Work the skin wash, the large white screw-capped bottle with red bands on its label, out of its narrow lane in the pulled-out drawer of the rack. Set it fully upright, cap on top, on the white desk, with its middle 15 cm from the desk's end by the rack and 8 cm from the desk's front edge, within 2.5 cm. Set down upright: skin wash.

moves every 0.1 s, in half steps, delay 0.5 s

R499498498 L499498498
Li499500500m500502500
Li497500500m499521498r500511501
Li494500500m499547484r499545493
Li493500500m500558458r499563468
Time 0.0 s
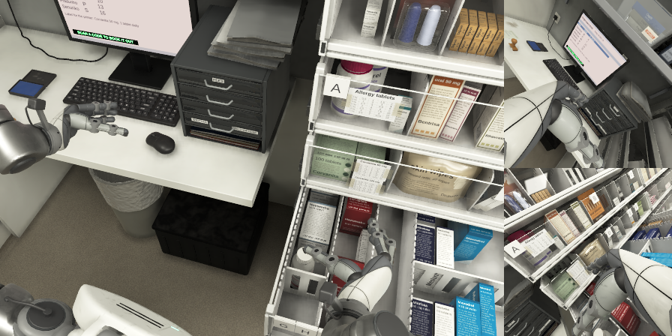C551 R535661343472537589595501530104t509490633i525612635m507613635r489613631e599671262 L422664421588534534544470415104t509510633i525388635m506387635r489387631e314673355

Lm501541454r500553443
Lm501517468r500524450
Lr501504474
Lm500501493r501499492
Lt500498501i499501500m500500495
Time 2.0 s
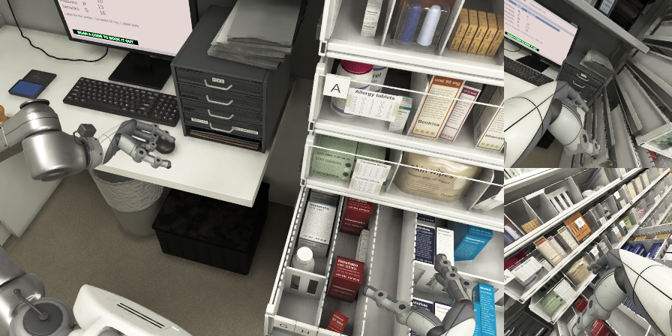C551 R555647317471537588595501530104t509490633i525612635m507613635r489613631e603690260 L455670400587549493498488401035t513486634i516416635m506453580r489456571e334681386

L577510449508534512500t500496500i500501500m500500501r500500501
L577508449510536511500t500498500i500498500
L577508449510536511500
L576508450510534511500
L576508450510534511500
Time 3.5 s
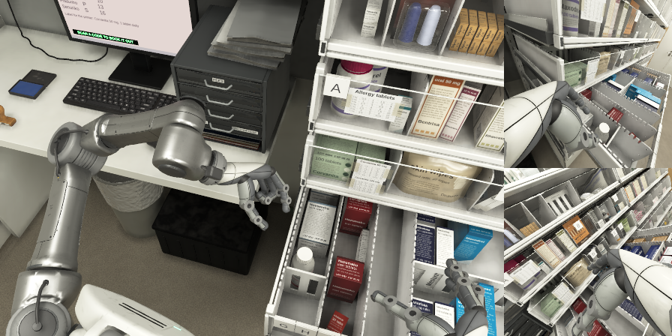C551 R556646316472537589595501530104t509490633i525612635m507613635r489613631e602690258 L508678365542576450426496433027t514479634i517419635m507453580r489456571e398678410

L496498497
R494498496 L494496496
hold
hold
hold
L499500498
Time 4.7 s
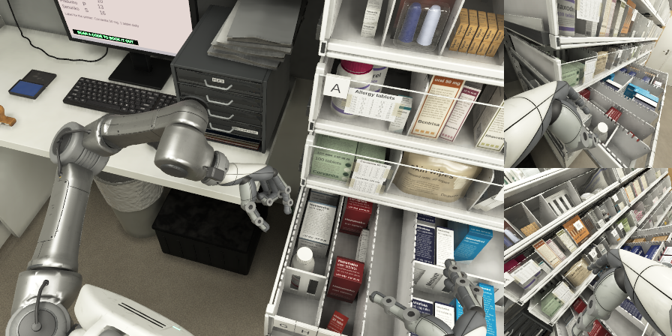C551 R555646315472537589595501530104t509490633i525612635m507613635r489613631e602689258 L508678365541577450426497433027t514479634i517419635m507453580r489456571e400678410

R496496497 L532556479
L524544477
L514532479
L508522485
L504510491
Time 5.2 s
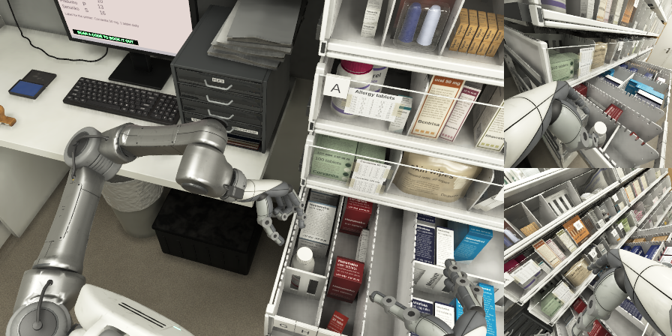C551 R555646315472537589595501530104t509490633i525612635m507613635r489613631e602689258 L518692362541577450425496434027t514479634i516419635m507453580r489456571e409685411

L500502496
hold
hold
Lt501497500i500503500
Lt501496500i500504500
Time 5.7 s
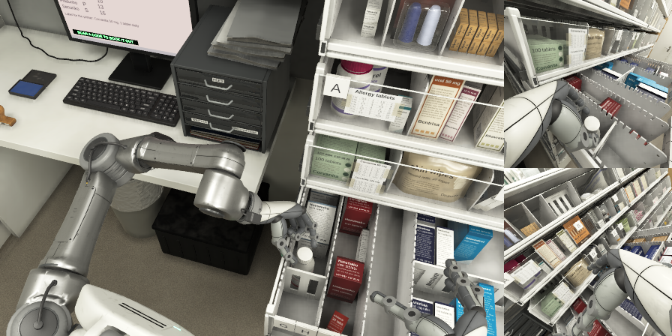C551 R555646315472537589595501530104t509490633i525612635m507613635r489613631e602689258 L524702358541577450425496433027t514479634i516419635m507453580r489456571e413689411

Lt501496500i500504500
Lt501496500i500504500
Li500504500
Lt501497500i500504500
Lt500497500i499504500
Lt500500501i499504500
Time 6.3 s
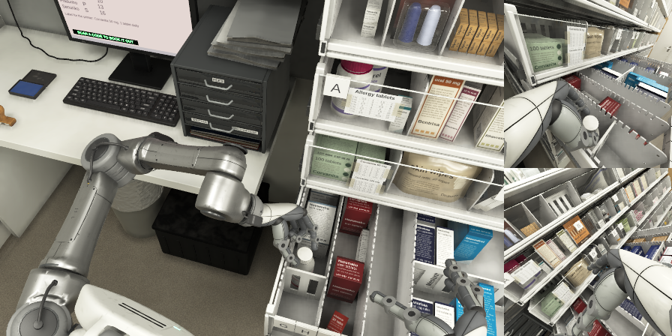C551 R555646315472537589595501530104t509490633i525612635m507613635r489613631e602689258 L524702358541577450426496433022t514476634i517422635m507453580r489456571e414689411

Lt500499500i500501500
Lt500493498i501506498m500499499r500500499
Lt501485496i502512496m500500497r500500497
Lt501483495i502516495m500500496
Lt501484496r500500497
Lt501484496m500500497r500500497
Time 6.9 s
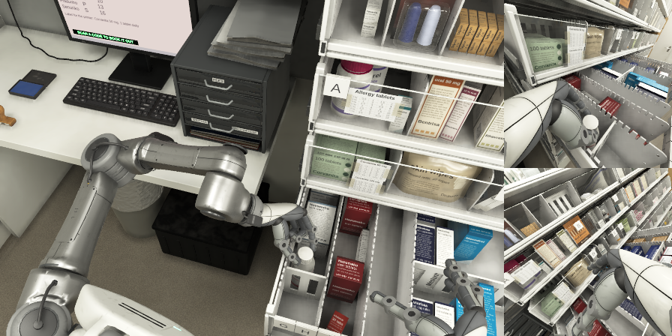C551 R555646315472537589595501530104t509490633i525612635m507613635r489613631e602689258 L524702358541577450426496433017t515473634i516427636m507454580r489456571e413689411

Lt501484496m500500497r500500497
Lt501484496m500500497r500500497
Lt501484496m500500497r500499497
L497490499t501484496m500500497r500499497
L497474499t500484496m500500497r500499497
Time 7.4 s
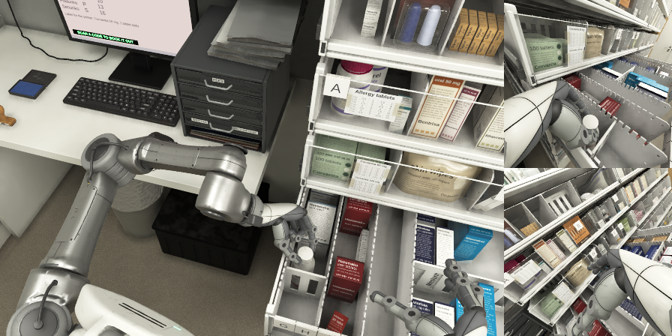C551 R556646315472537589595501530104t509490633i525612635m507613635r489613631e602689258 L524702358541577450426496433014t515471634i517428635m507453576r489456568e414689411

L496454497t500484496m500500497
L496436497t500484496m500499498r500499498
L496420497t500484496m500499498
L497404499t500484496m500498499r500499499
L497394499t500484496m500499499
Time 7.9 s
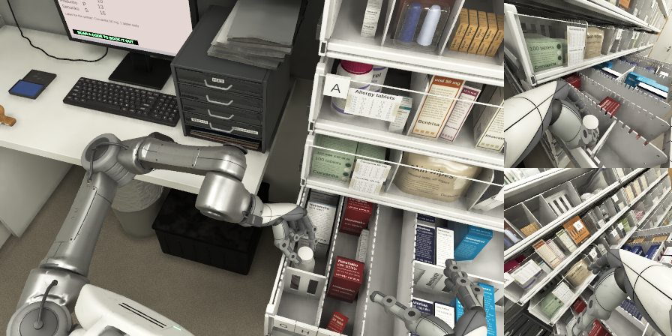C551 R555646315472537589595501530104t509490633i525612635m507613635r489613631e602689258 L524701358541577450426496433015t515471634i516428635m507453571r489455563e414687410

L496390497t500484496
L482394505t500484496
L459406516t500484496
L432430530499496498500t500484496
L411460541499488498500t500484496
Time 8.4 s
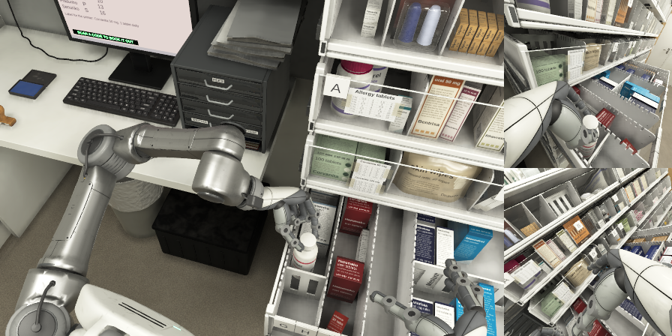C551 R555646315472537589595501530104t509490633i525612635m507613635r489613631e602689258 L524685358541577450426496433015t515471634i516428635m507452568r489454560e415678409

L401482548499482498500t500484496
L399498553500478500500t500484496
L406508559500478500500t500484496
L415516566500476500500t500484496
L424522575500476500500t500484496
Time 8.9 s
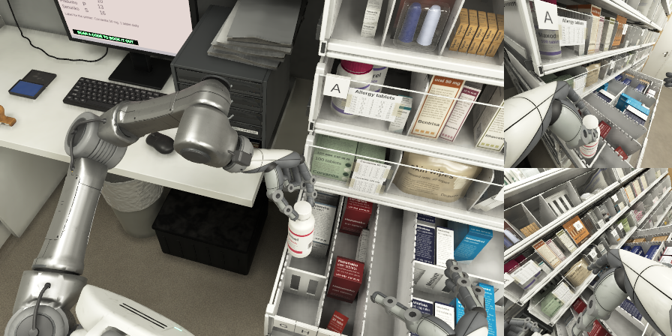C551 R556646315472537589595501530104t509490633i525612635m507613635r489613631e602689258 L517661361541577451426497433015t515471634i516428635m507451567r489454560e411666406

L430526583500476500500t500484496
L439530587499476498500t500484496
L447532590499476498500t500484496
L454536591500476500500t499484496
L461540592500476500500t499484496
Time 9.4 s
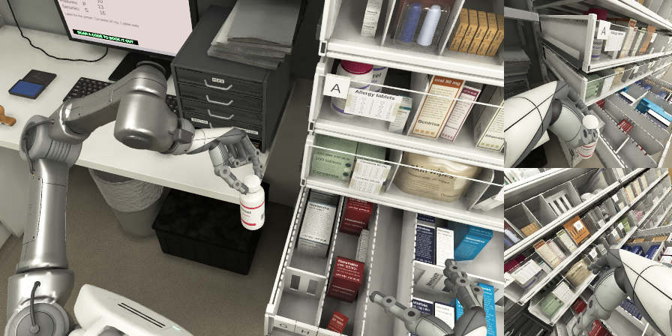C551 R555646315472537589595501530104t509490633i525612635m507613635r489613631e602689258 L492661378552575460442497419015t515471634i516428635m507451567r489454560e380670406

L468542592500476500500t499484496
L471542593500476500500t499484496
L474542594502476499500t499484496
L476544593501476497500t499484496
L476544593499474498500t499484496
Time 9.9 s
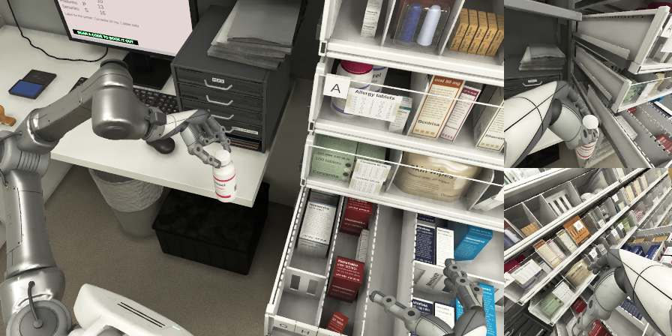C551 R555646315472537589595501530104t509490633i525612635m507613635r489613631e602690258 L479669399560574470458497409015t515471634i516428635m507451567r489454560e366677404

L477546592499474498500t499484496
L478550590502474499500t499484495
L479558587502474499500t499484495
L481564582502480499500t499484496
L482572574499486498500t499484496
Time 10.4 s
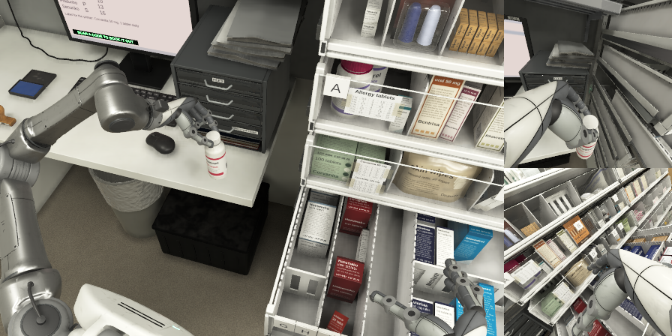C551 R555646315472537589595501530104t509490633i525612635m507613635r489613631e602690258 L473680424565574483478497403015t515471634i516428635m507451567r489454560e358685403

L485578564t499484496
L489584548t499484496
L491582531t499484496
L496570513t499484496
L496552502t498484496
